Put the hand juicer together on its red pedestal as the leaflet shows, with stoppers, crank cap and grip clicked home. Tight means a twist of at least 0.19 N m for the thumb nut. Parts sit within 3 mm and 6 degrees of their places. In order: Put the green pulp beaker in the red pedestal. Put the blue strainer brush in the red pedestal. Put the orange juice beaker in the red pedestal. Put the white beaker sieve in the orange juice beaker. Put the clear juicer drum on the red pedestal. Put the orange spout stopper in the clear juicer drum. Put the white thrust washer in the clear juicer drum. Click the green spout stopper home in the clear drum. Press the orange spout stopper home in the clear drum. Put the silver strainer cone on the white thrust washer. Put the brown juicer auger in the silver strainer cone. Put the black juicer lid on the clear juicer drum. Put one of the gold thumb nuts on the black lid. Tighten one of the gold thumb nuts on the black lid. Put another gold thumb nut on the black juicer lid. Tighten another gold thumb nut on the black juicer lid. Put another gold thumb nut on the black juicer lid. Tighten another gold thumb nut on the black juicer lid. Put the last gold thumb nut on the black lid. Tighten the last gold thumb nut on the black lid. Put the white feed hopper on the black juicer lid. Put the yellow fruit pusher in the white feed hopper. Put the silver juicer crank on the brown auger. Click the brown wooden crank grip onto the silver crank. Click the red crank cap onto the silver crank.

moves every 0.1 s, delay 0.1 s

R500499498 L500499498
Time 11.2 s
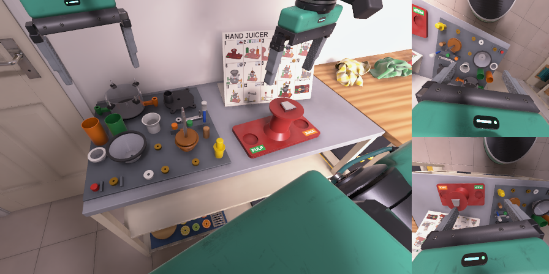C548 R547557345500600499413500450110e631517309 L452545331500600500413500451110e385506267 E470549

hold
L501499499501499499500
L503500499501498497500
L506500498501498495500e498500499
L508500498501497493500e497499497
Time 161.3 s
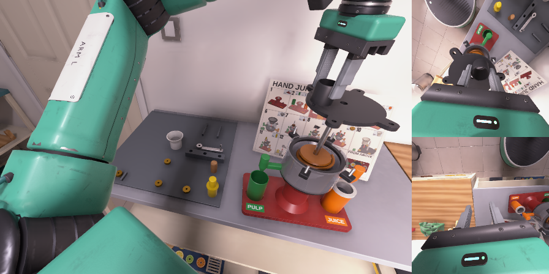C540 R650554268500600499401500512042e646533181 L560541333501600499484501599040e469505350 E536540

L498499500
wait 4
L497499500
hold
hold
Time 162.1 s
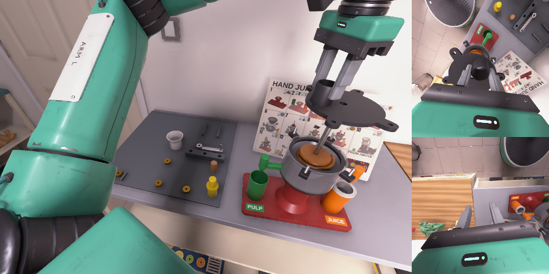C540 R650554268500600499401500512042e646533181 L560542333501600499484501599040e468505351 E536540

hold
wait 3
L499502501
L500505501500501499500
L499507501
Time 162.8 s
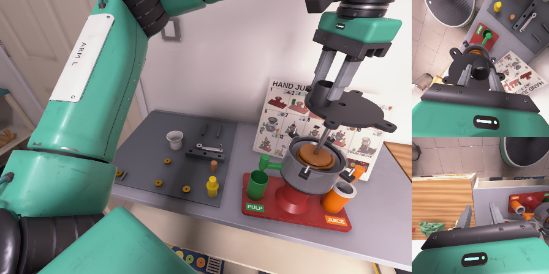C540 R650554268500600499401500512042e646533182 L560543334502600499484501599040e469506351 E536540

L498508500
L498511499e501503502
L499514499
L499515500
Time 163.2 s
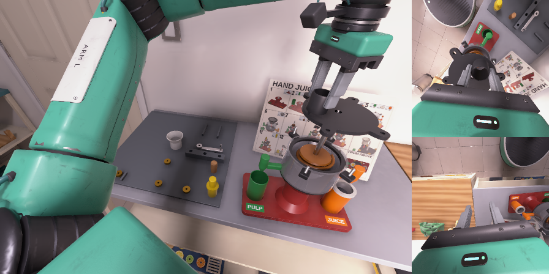C540 R650554268500600499401500512042e646533181 L560549334502600499485501599040e468507352 E536540

L498517500
L498522500
L498526500
L498527499e501509505
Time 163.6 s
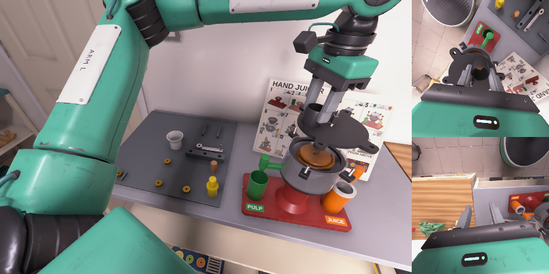C540 R650554268500600499401500512042e646533181 L560557334502600499485501599040e468511354 E536540

L498525499
L498520499
L499515500
L499510500
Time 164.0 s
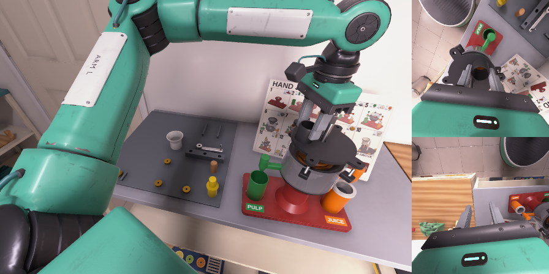C540 R650554268500600499401500512042e646533181 L560568334502600499484501599040e468515356 E536540

L498508499
L498509499
L499510500
L499509500
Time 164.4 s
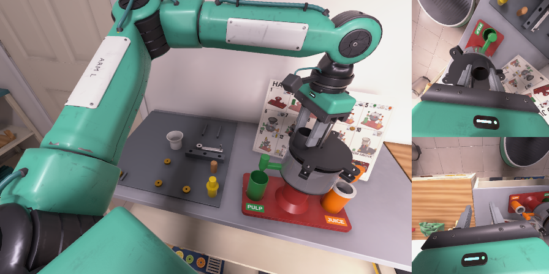C540 R650554268500600499401500512042e646533181 L560573334502600499484501599040e468517358 E536540

L498508499
L498507499
hold
hold
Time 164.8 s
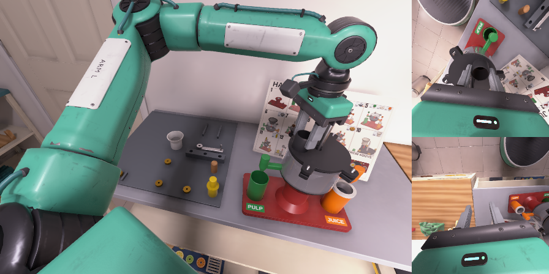C540 R650554268500600499401501512042e647533182 L560574334504600500484501599040e468518359 E536540

hold
L499501500
L498496500
L498490500e502494497
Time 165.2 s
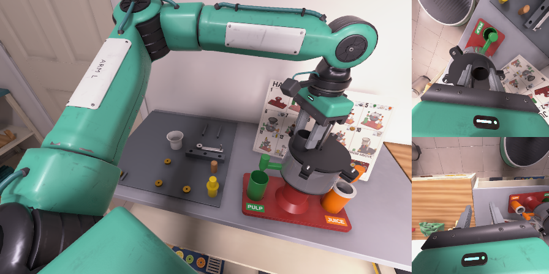C540 R650555268500600499401500512042e646533182 L560574334503600499484501599040e468518358 E536540

R498498499 L498485500e501491496
L498485499
L498489499
L499494500
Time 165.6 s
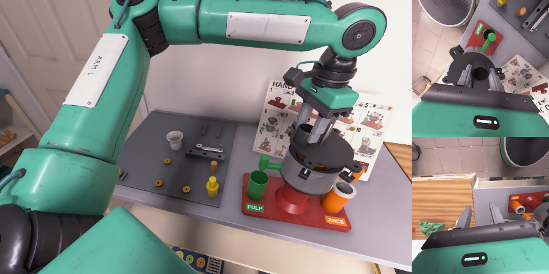C540 R650555268500600499401500512042e646533181 L560569334502600499484501599040e468515357 E536540

hold
hold
hold
hold
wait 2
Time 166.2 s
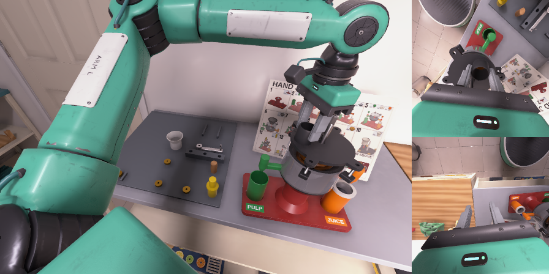C540 R650555268500600499401500512042e646533181 L560568334502600499484501599040e468515357 E536540

L498501500500500499500
L498504500500499498500
L499505500
L499506499
L498509499
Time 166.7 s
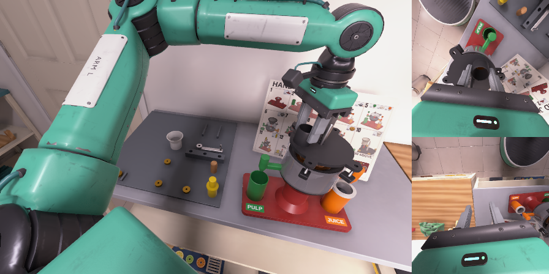C540 R650555268500600499401500512042e646533181 L560570334503600499484501599040e468516357 E536540

L498511500
L498510500
L498508500
L498506500
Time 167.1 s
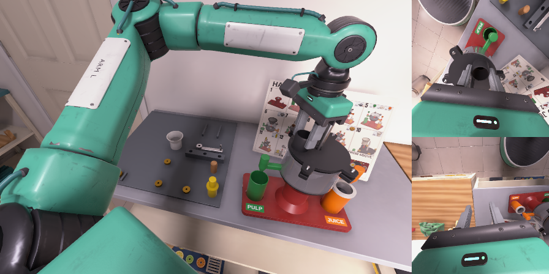C540 R650555268500600499401500512042e646533181 L560574334504600499484501599040e467518359 E536540

L499506500
hold
hold
L498501500
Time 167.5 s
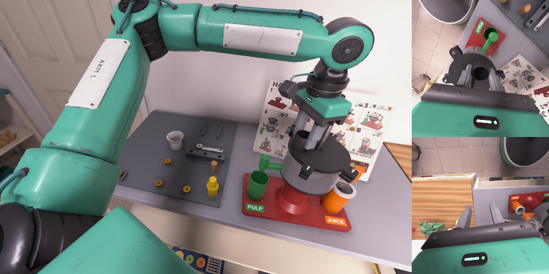C540 R650555268500600499401500512042e646533182 L560574334505600499484501599040e467519359 E536540

L498495500
L498489500
L498485499e502492496
L498486499
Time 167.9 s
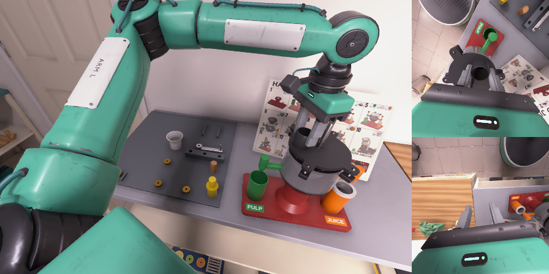C540 R650555268500600499401500512042e646533181 L560571334503600499484501599040e467518358 E536540

L498489500
L499494500
L499497500
hold
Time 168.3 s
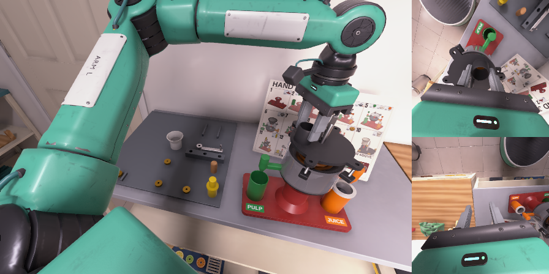C540 R650555268500600499401500512042e646533181 L560568334503600499484501599040e467515357 E536540

hold
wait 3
L499502499
L499504499500499499500
L499506499
